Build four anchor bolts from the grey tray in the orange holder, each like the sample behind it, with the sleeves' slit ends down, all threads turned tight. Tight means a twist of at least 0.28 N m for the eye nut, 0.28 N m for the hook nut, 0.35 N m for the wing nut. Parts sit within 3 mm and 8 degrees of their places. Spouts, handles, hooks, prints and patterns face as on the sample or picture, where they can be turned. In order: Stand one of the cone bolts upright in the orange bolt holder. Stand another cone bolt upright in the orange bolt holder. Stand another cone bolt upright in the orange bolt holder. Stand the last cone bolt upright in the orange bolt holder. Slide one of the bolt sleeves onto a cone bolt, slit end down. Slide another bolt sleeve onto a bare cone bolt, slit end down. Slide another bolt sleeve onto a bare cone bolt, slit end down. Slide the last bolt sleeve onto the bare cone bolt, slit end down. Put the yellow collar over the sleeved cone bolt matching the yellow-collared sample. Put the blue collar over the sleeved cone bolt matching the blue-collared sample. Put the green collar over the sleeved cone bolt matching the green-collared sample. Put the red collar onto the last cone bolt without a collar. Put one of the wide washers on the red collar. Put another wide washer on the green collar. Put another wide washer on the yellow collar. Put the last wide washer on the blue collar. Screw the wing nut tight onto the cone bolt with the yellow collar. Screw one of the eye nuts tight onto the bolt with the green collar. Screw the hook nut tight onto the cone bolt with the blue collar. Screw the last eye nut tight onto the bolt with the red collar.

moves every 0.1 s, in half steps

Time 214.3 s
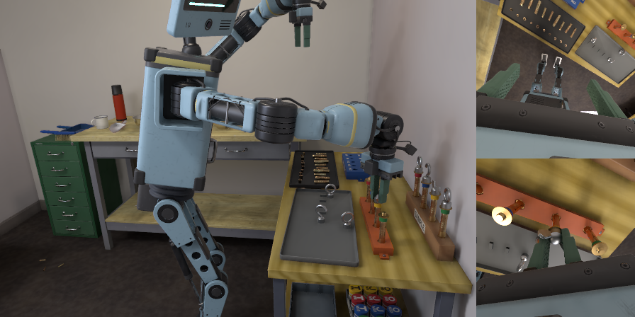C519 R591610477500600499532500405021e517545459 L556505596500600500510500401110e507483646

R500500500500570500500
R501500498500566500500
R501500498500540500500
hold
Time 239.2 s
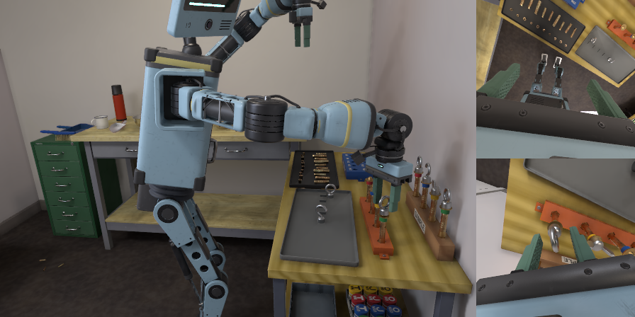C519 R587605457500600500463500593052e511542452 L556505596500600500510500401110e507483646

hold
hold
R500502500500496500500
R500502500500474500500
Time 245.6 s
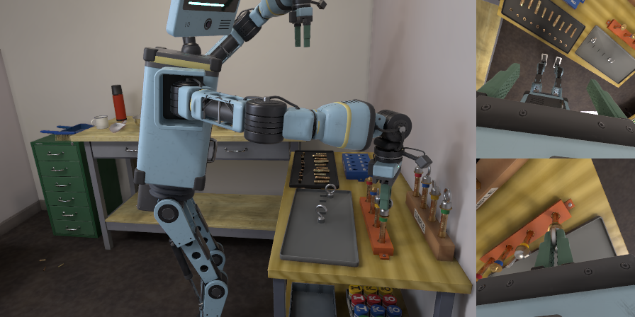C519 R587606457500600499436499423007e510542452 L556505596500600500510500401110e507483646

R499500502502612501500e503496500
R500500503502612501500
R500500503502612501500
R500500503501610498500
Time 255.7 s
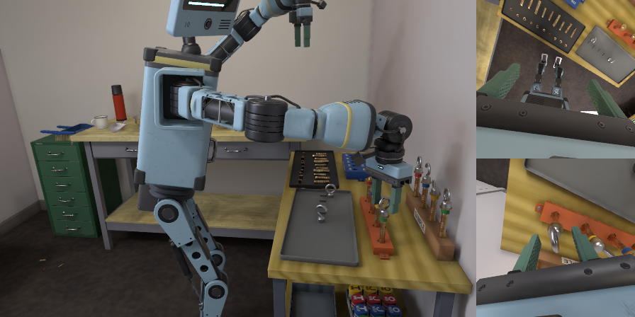C519 R587606457500600499462500593054e511542453 L556505596500600500510500401110e507483646

hold
R500500500500496500500
R500500500500476500500
R500500500500450500500
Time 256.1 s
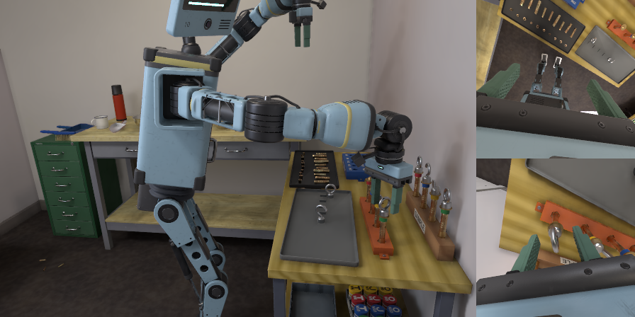C519 R587606457500600499456500590054e511542452 L556505596500600500510500401110e507483646

R500500500500420500500
R500500500500400500500
R500500500500392500500
R498500499502388501500e501496498
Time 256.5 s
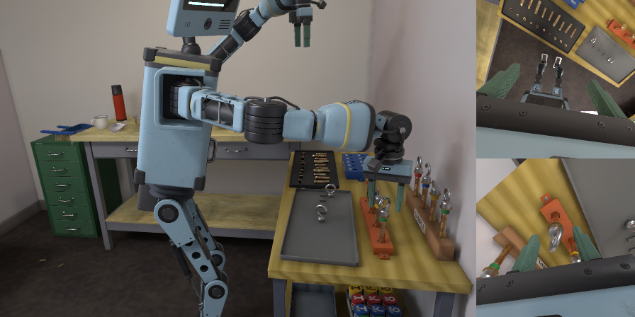C519 R587606457500600499409500542054e511543452 L556505596500600500510500401110e507483646

R498500499502388501500
R501500498500390500500
R502498501501388498500
R499500502500388500500e502496501
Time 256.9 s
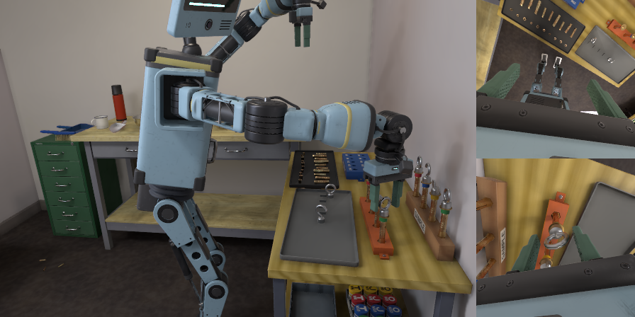C519 R587606457500600500407500462054e511543452 L556505596500600500510500401110e507483646

R500500500500388500500
R502500501500388500500
R500504500500388500500
R500500500500388500500
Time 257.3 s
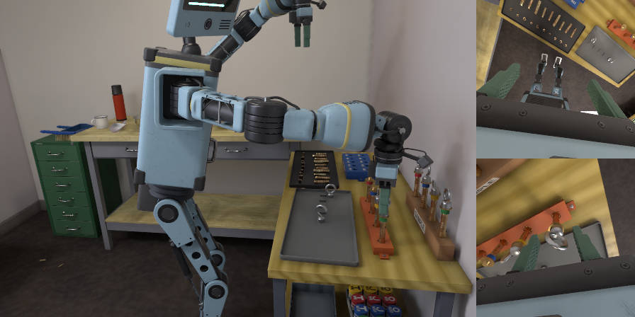C519 R587606457500600500466500406054e511543452 L556505596500600500510500401110e507483646

R498498499500390500500e501494498
R500500500500388500500
R500500500500388500500
R500500500500388500500
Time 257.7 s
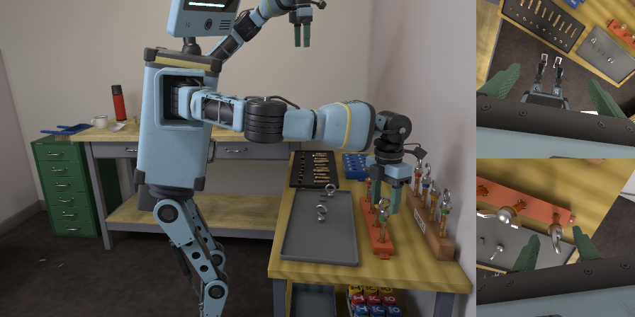C519 R587606457500600500546500411054e511543452 L556505596500600500510500401110e507483646

R500500500500390500500
R500500500500390500500e502494501
R500500500500390500500
R502498501500390500500
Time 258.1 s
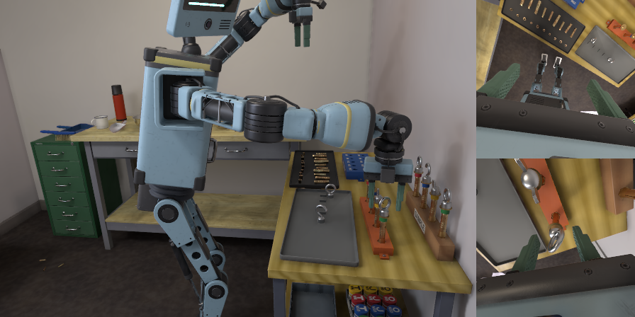C519 R587606457500600500596500473054e511542452 L556505596500600500510500401110e507483646

R500502500500388500500
R501500498500388500500
R498500499500390500500e501496498
R500500500500390500500
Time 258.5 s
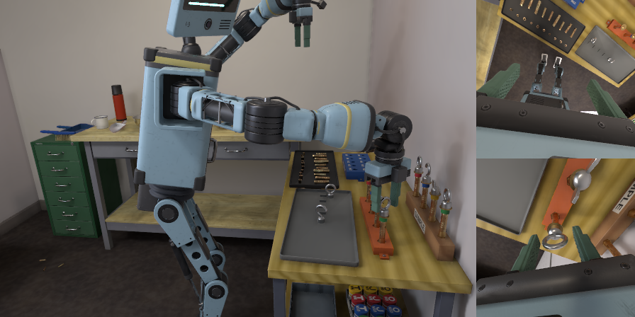C519 R587606457500600500585500553054e511542452 L556505596500600500510500401110e507483646

R500500500500390500500
R500500500500392500500
R500500500500408500500
R500500500500430500500e500494500
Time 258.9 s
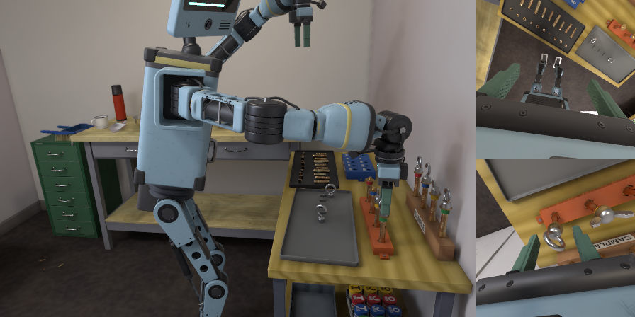C519 R587606457500600499525501597054e511543452 L556505596500600500510500401110e507483646

R500500500500462500500
hold
hold
R500500500500500500460
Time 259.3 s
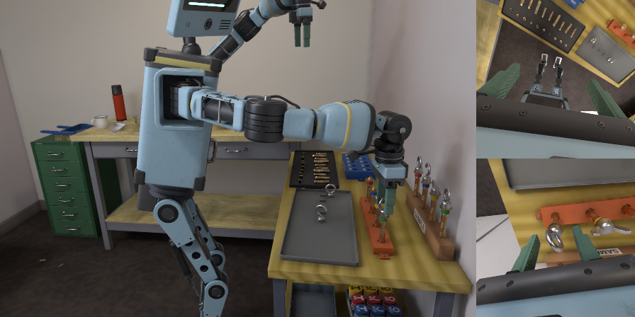C519 R587606457500600499508501600054e511542452 L556505596500600500510500401110e507483646

R500500500500500500460
R500500500500500500460
R500500500500502500463
hold
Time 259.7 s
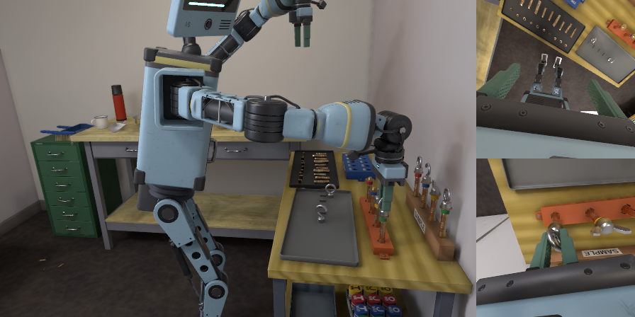C519 R587606457500600499509501600009e511542452 L556505596500600500510500401110e507483646

hold
R500500500500504500500
R500500500500524500500
R500500500500550500500
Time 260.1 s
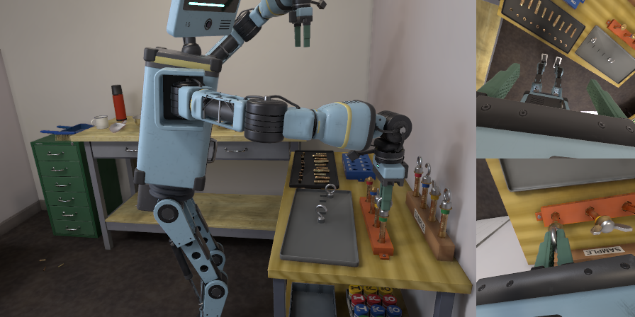C519 R587606457500600499516501599007e511542452 L556505596500600500510500401110e507483646

R500500500500578500500
R500500500500598500500
R500500500500606500500e500496500
R500500500500608500500
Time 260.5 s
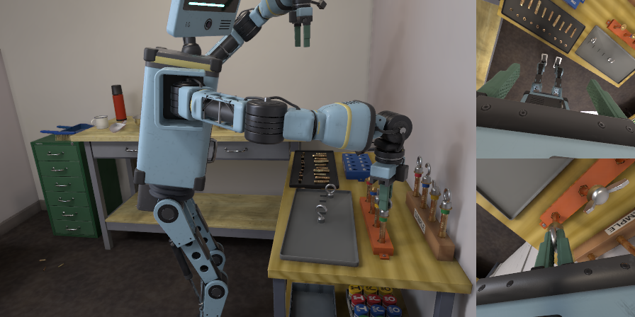C519 R587606457500600499573501568007e511542452 L556505596500600500510500401110e507483646

R500500500500610500500
R500500500500612500500
R500500500500610500500
R500500500500608500500e500496500
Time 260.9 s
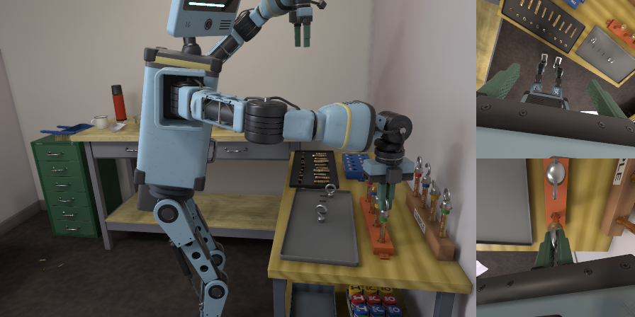C519 R587606457500600500600500493007e511543452 L556505596500600500510500401110e507483646

R500500500500610500500
R502500501500610500500
R500500503500610500500
R499500502500610500500e500496500
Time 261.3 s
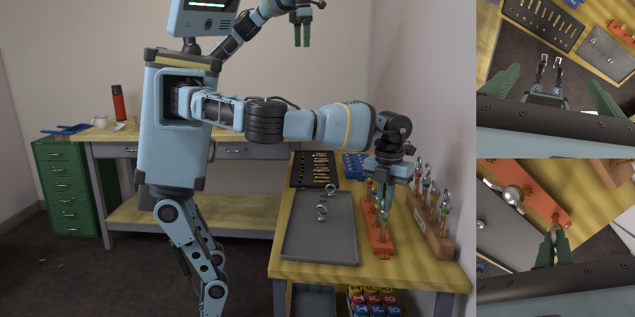C519 R587606457500600499564500423007e511543452 L556505596500600500510500401110e507483646

R500500500500610500500
R500500500500610500500
R500500500500608500500
R500500500500610500500
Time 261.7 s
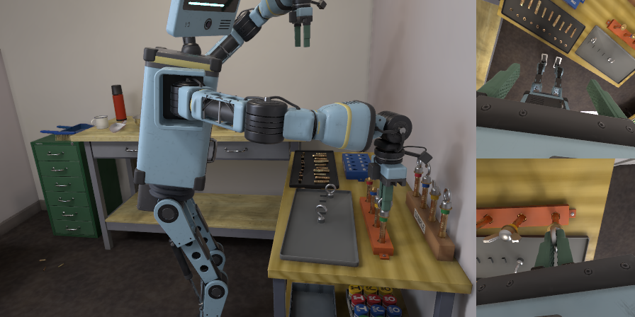C519 R587606457500600499489499401007e511543452 L556505596500600500510500401110e507483646

R500500500500610500500e500496500
R499500502500610500500
R499500502500608500500
R500500500500610500500
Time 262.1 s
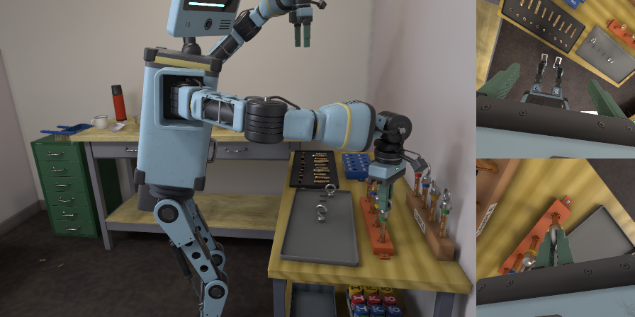C519 R587606457500600499420499440007e511543452 L556505596500600500510500401110e507483646

R500500500501610498500e501496498
R500500500501606498500
R500500500500590500500
R502500501502568501500
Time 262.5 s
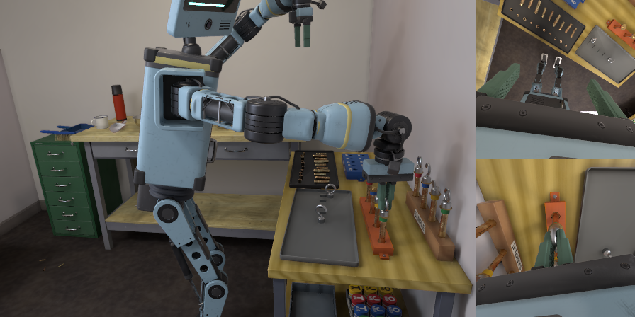C519 R587606457500600499400500508007e511542452 L556505596500600500510500401110e507483646

R502500501502542501500
R499500502501520498500
hold
hold
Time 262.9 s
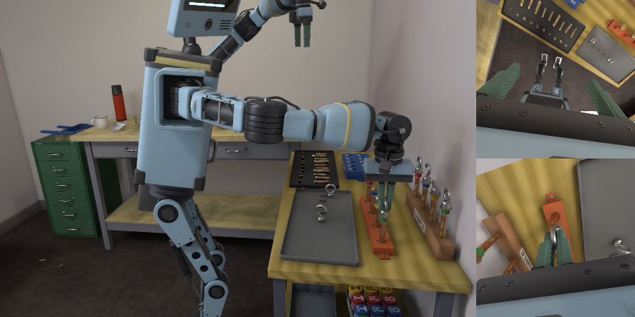C519 R587606457500600499403500523007e511543452 L556505596500600500510500401110e507483646

R502500501502508501525
hold
hold
hold
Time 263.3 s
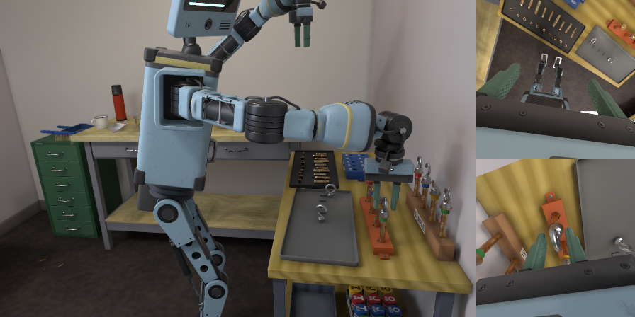C519 R587606457500600500403500526032e511543453 L556505596500600500510500401110e507483646

R498498499
R498480499
R500460500500498500500
R498442506500482500500
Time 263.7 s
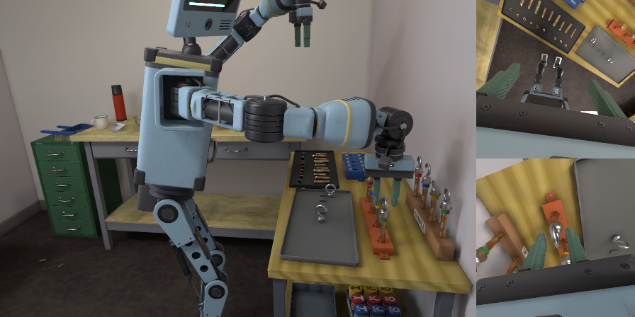C519 R587602457499600500404500526032e511541452 L556505596500600500510500401110e507483646

R492438512500464500500
R485456517500446500500e488480489
R483482520500436500500e488488489
R482500521500432500500e485496490
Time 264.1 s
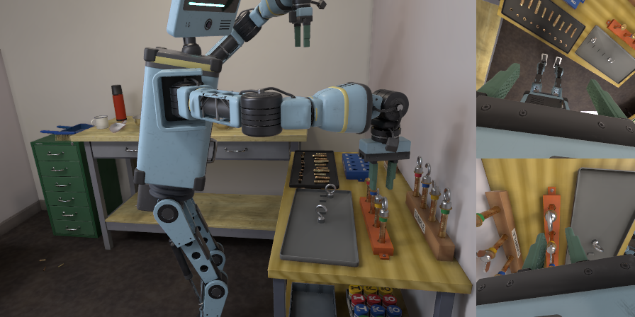C519 R584593460500600499400500490032e508538450 L556505596500600500510500401110e507483646

R483508522500430500500
R483512522500430500500
R483514522502430501500
R483512522502430501500
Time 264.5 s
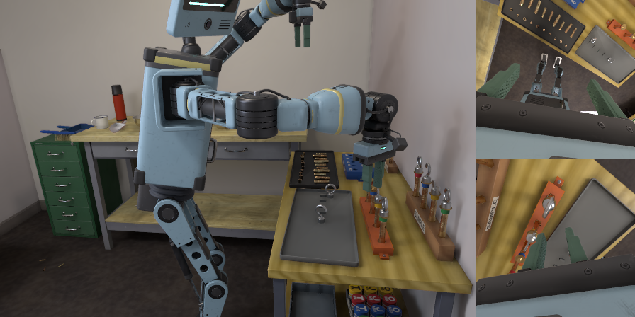C519 R581595465500600499419500442032e506539448 L556505596500600500510500401110e507483646

R482514521500430500500
R482514521500432500500
R482514521500430500500e492498493
R483514522502430501500
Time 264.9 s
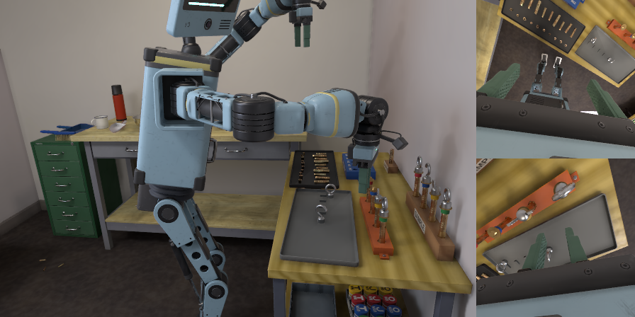C519 R577598469500600499458499409032e504539447 L556505596500600500510500401110e507483646

R483514522502430501500
R483512522500430500500
R482514521500430500500
R482514521500430500500
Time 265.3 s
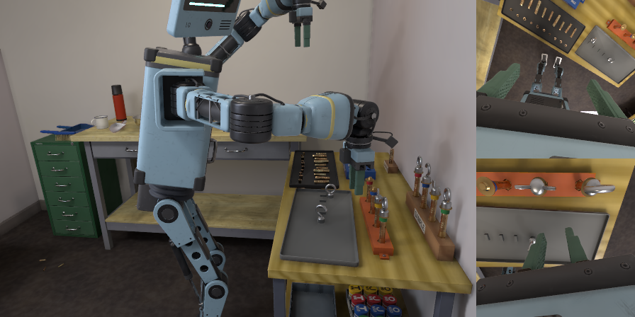C519 R573601474500600499510499400032e502540446 L556505596500600500510500401110e507483646

R482514521500430500500
R483514522500430500500e494498498
R483514522500430500500e498496499
R483512522502430501500
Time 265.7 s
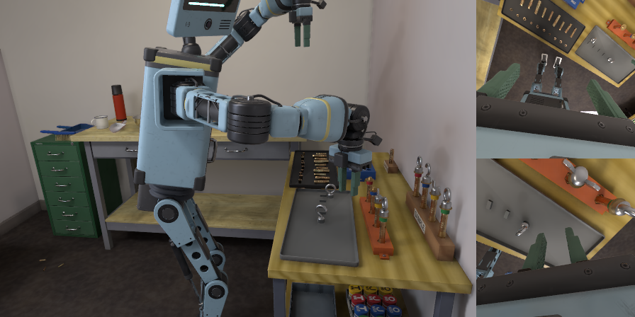C519 R569604479501600499558499418032e501540445 L556505596500600500510500401110e507483646

R482516521502430501500
R484512521500430500500
R482514521500430500500
R482514521500430500500
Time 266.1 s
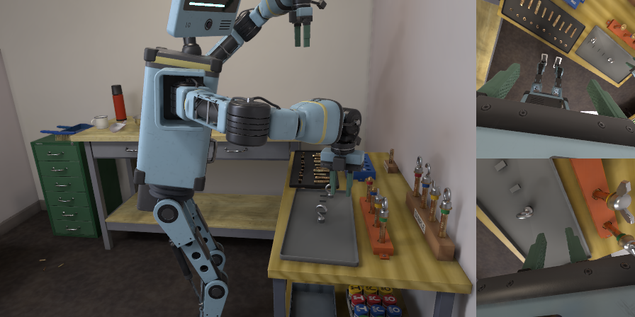C519 R565607484500600499591500459032e500541445 L556505596500600500510500401110e507483646

R482514521500430500500
R483514522500430500500
R483512522500432500500e500498500
R483512522500432500500e502496501
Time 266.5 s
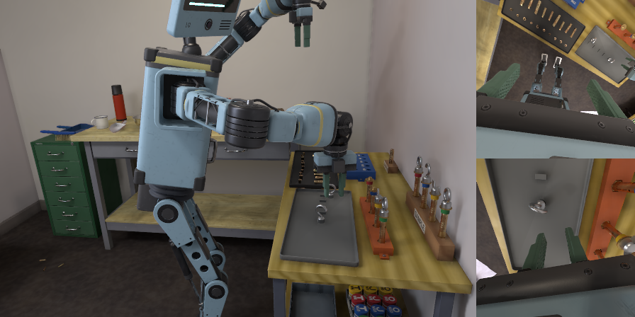C519 R562610488500600499600500510032e500542444 L556505596500600500510500401110e507483646

R483512522502430501500
R482516521502430501500
R482514521500430500500
R484512521500434500500
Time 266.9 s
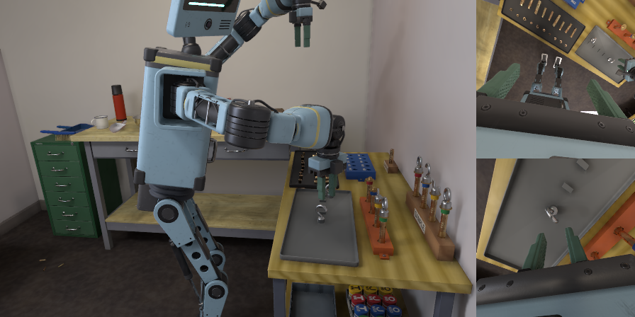C519 R558613493500600499582500558032e500543445 L556505596500600500510500401110e507483646

R486512519500440500500
R488508514500456500500
R493504508500472500500
R497502503500486500500
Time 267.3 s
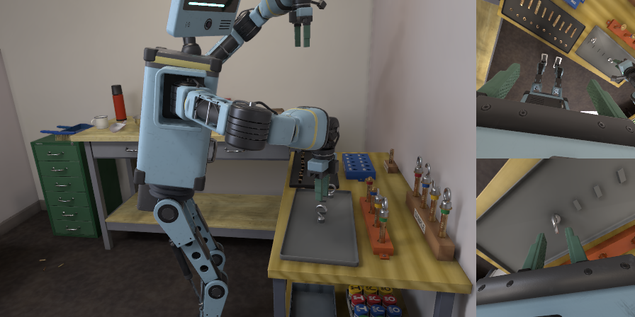C519 R555615496500600499557500582032e500544445 L556505596500600500510500401110e507483646

hold
hold
R500518500
R500538500
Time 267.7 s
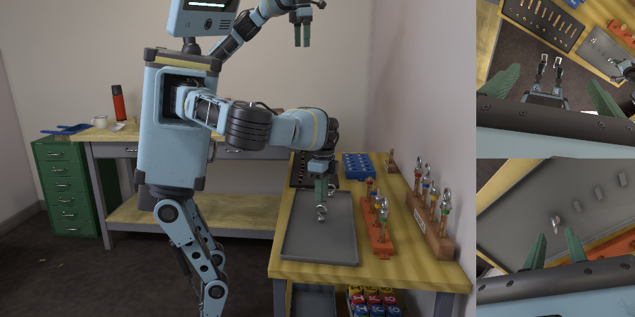C519 R555616496500600499556500583032e500544445 L556505596500600500510500401110e507483646

R498556499500502500500e508512507
R500560500e509514508
R500550500e508512507
R498536499
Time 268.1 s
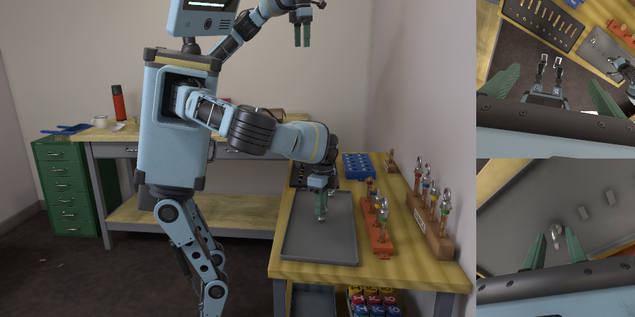C519 R555628496500600499556501583032e502547447 L556505596500600500510500401110e507483646

R500516500
hold
hold
R500500500500502500468
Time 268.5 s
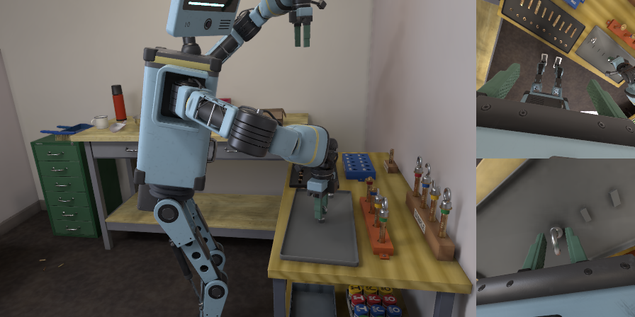C519 R555630496500600499556500583032e503548447 L556505596500600500510500401110e507483646

hold
hold
hold
hold
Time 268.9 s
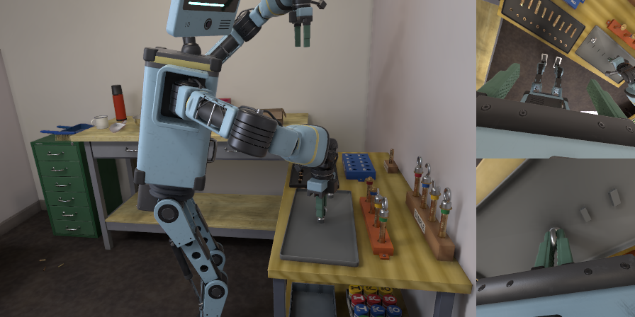C519 R555630496500600499557501582006e503548447 L556505596500600500510500401110e507483646

hold
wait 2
R503482500
R507462501502504501500
R527448503502516501500
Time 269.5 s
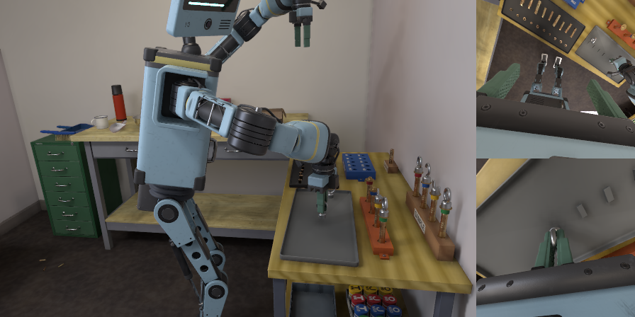C519 R556625496500600500559500581006e502547447 L556505596500600500510500401110e507483646

R547444501500526500500
R558444503500534500500
R563444505500536500500
R561446503500536500500
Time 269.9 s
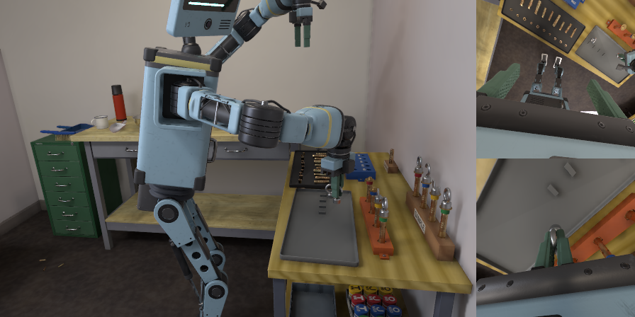C519 R569613497500600500577500564006e508544450 L556505596500600500510500401110e507483646

R562446502498536499500
R562446502498536499500e537478530
R562446502498536499500
R562446502500536500500
